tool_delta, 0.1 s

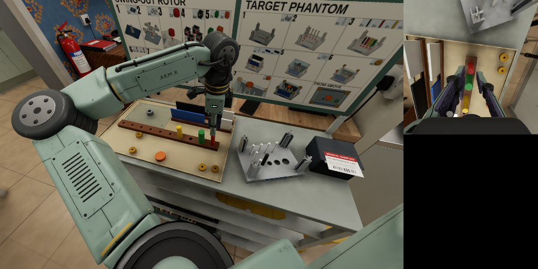R 42 376 383, 0 100 0, -18 0 -98, 24. Base. Head -23 47. Camera 1347, 0 73 68, 100 0 0

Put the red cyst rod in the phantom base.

R500500503500500500500 B500500500
